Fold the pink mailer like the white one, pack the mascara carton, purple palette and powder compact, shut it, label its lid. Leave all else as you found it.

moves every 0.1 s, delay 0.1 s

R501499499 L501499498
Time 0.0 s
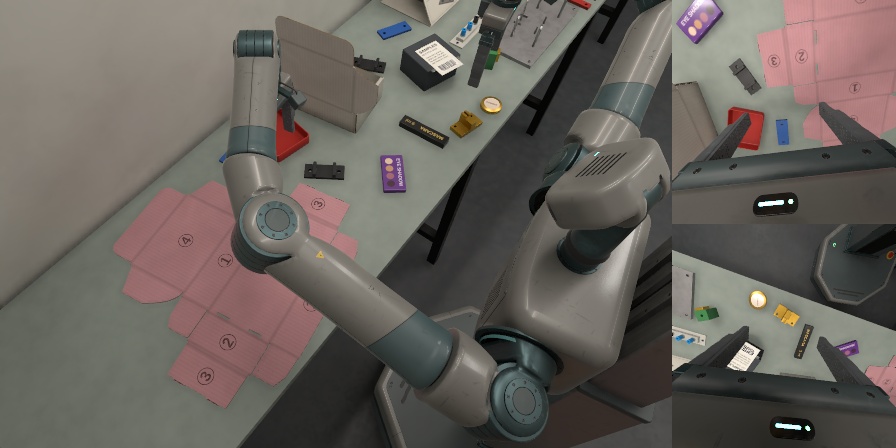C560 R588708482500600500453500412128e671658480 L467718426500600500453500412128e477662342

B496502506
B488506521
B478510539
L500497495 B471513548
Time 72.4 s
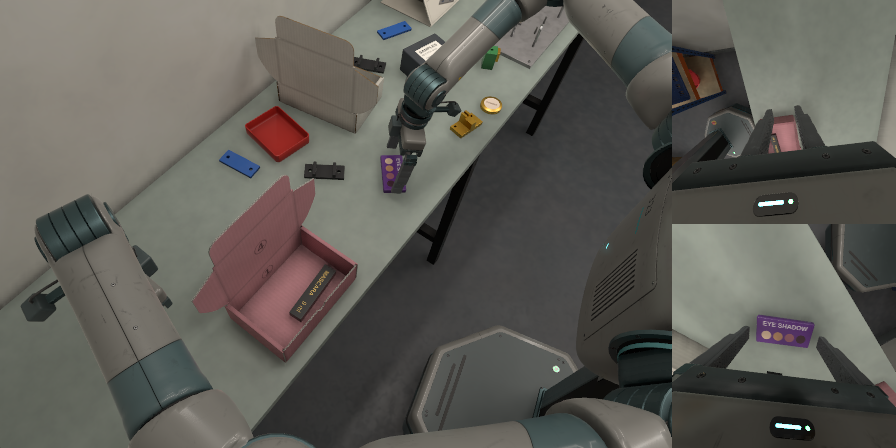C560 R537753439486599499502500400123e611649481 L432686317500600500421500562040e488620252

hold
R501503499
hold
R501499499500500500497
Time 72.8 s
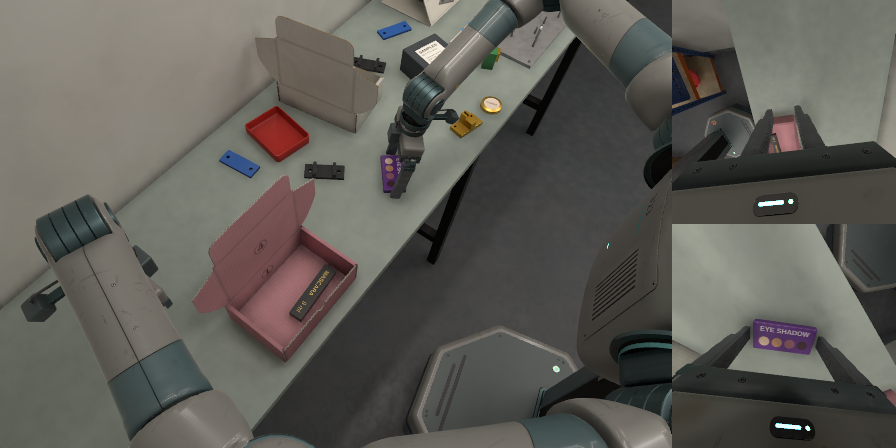C560 R537756439486599499502500400123e610650481 L432687317500600500421500562040e488620252

hold
R500499500500500500497
hold
R501499500500500500497
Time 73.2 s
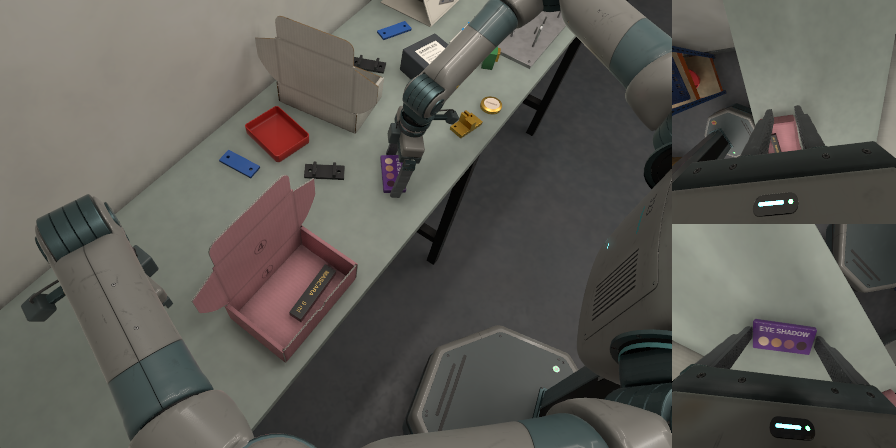C560 R537756439486599499502500400117e610650481 L432687317500600500421500562040e488620252

hold
R501499499501500500497
hold
R501499499500500501497
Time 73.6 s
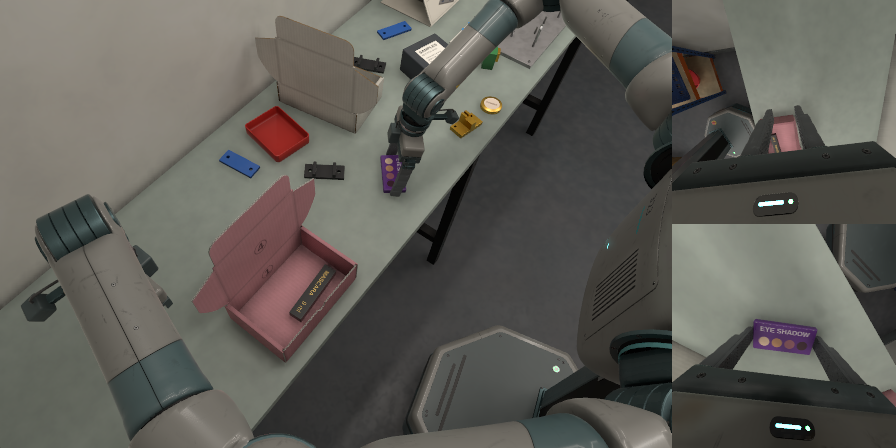C560 R537756439486599500502500400111e610650481 L432686317500600500421500562040e488620252

hold
R501499500500500500497
hold
hold
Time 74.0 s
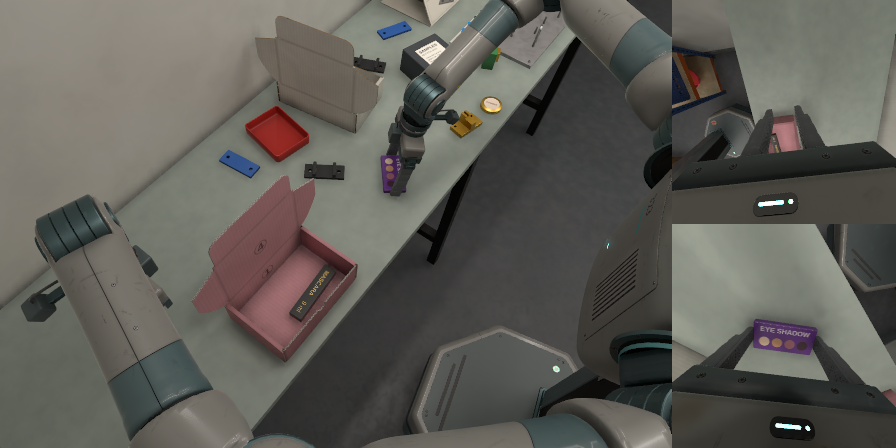C560 R537756439486599500502500400109e610650481 L432686317500600500421500562040e488620252

hold
R501485499
R501471499
R500455499
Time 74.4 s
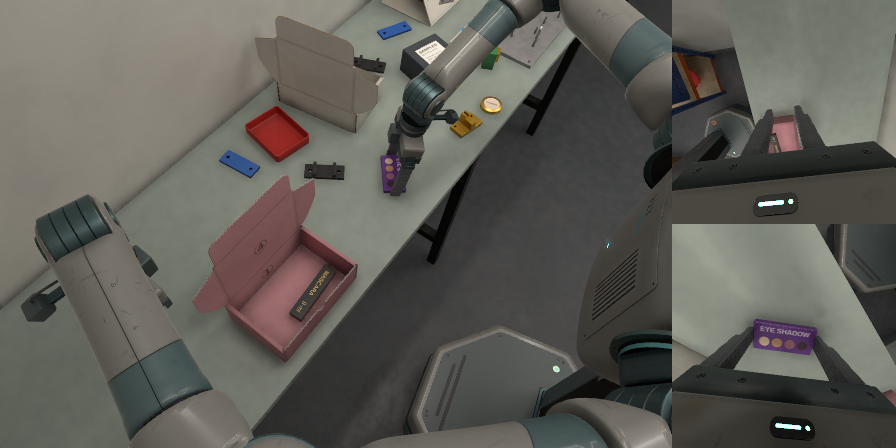C560 R537754439486599500502500400109e611648481 L432687317500600500421500562040e488620252

R499449497500501500500
R491449486500504500500e490474496
R481456474500508500500e473477490
R469472458500513500500e449484480
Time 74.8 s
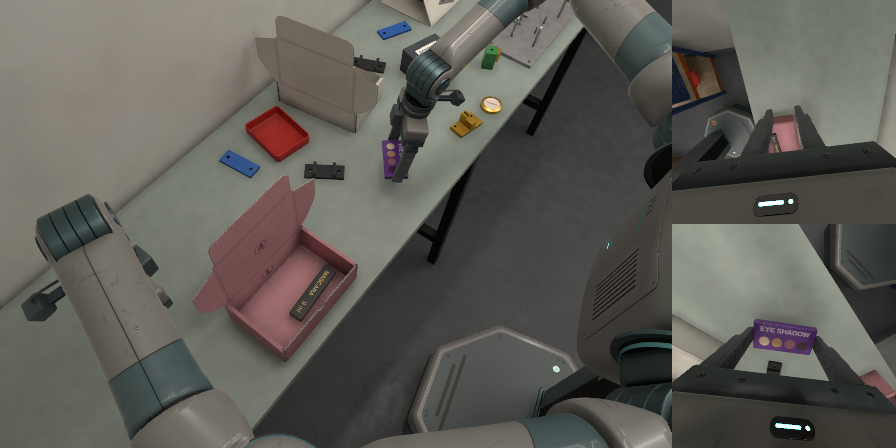C560 R535737436486599500500500400109e610640481 L432686317500600500421500562040e488620252

R460486448500516500500e435493472
R456496443500518500500e430498466
R456499441500518500500
R457499441500517500500
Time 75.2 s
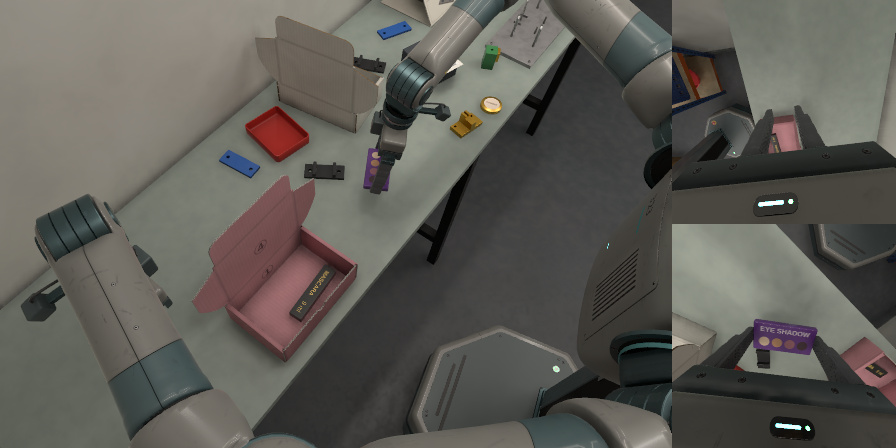C560 R521732419486599503480500402109e586638470 L432687317500600500421500562040e489621253

R457498441500517501500
R457498441499516501500
R456499442499515501500
R456499442499514501500e449504444
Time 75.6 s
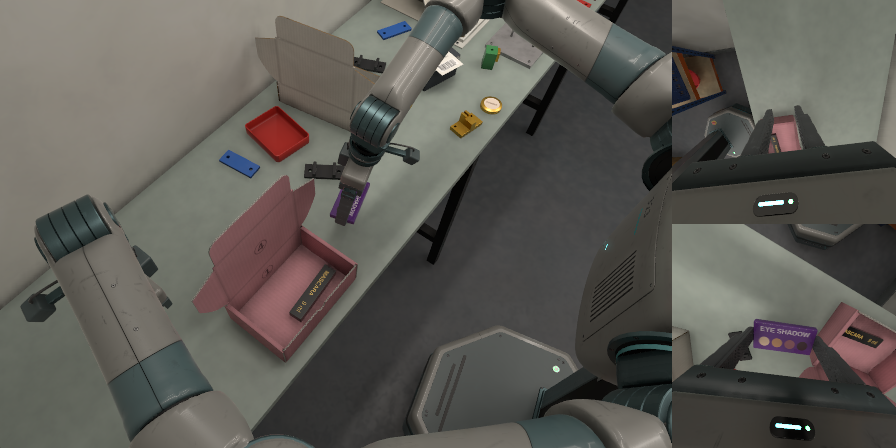C560 R505732398488599506460500408109e565640453 L432687317500600500421500562040e489621252

R457499442500513501500e451505439
R457498443500512501500
R459498445500511501500
R464498452500510501500
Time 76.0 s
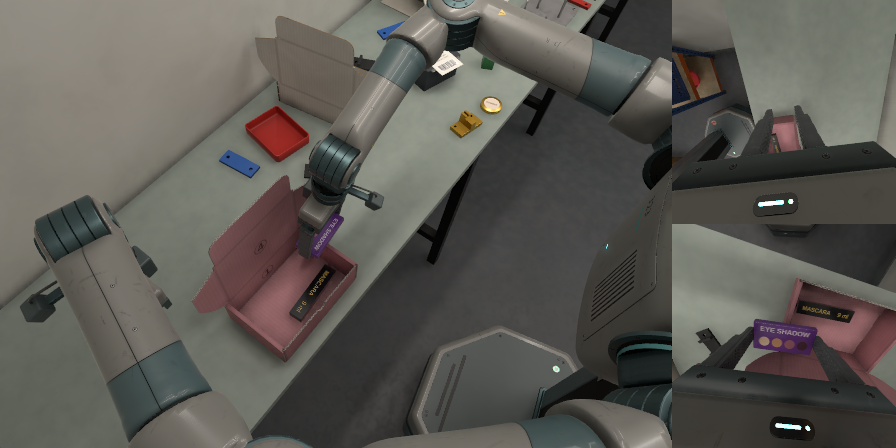C560 R489732378489599508446501416109e549641432 L432687317500600500421500562040e489620252

R472499461500508501500
R483499477
hold
R499498499
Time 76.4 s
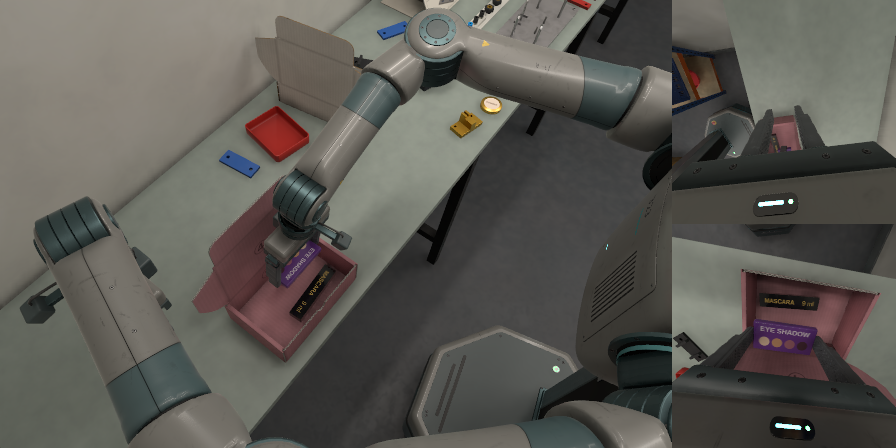C560 R479732365490599509438501421109e543643419 L432687317500600500421500562040e489620252

hold
hold
hold
hold
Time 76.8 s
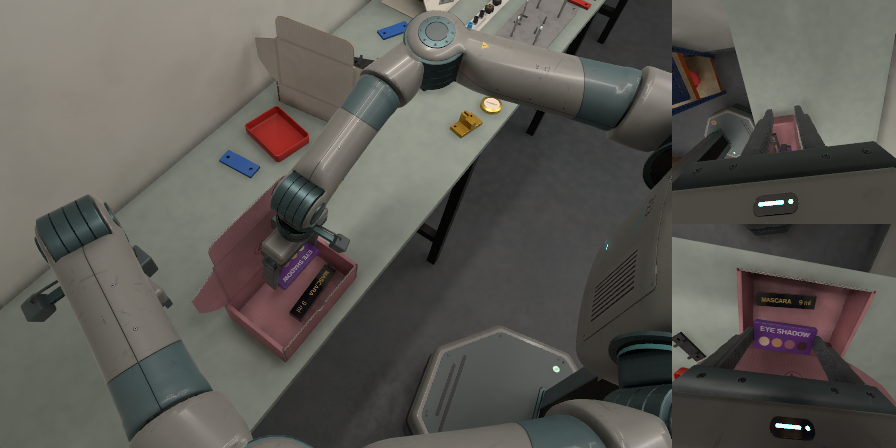C560 R479732365489599509439500421109e543643419 L432687317500600500421500562040e489620252

hold
R502498502
hold
hold
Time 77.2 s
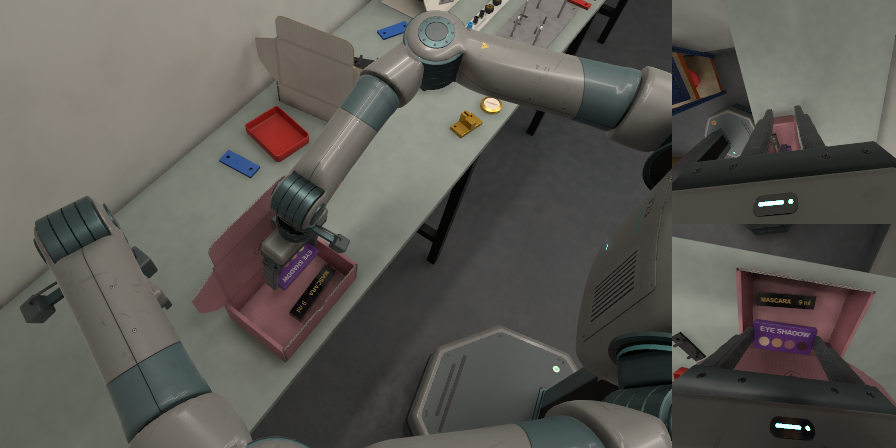C560 R479732365489599509439500421109e543643420 L432687317500600500421500562040e489620252

hold
R501512500
R501527501
R501542501
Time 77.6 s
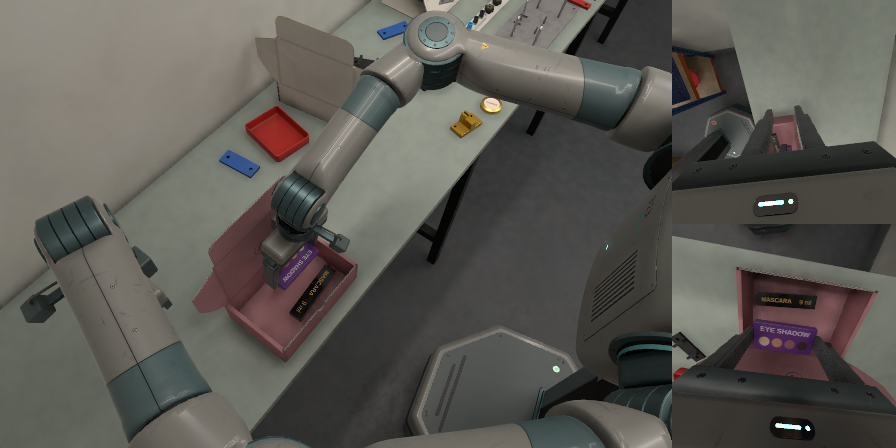C560 R479735365489599509439500421109e543646419 L432687317500600500421500562040e489620252

R500547501
R501542501
R501533501
R502522501
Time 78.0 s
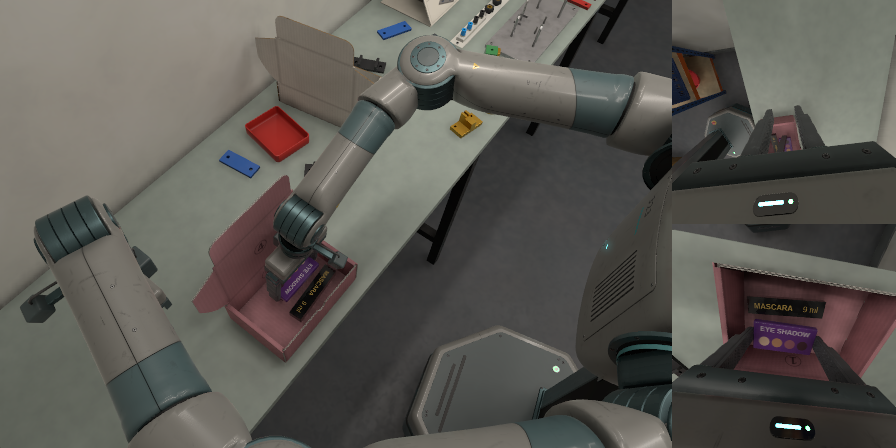C560 R479751366489599509439500421109e542655417 L432687317500600500421500562040e489620252

R502515500
R501507500
R501503500500501500509
hold
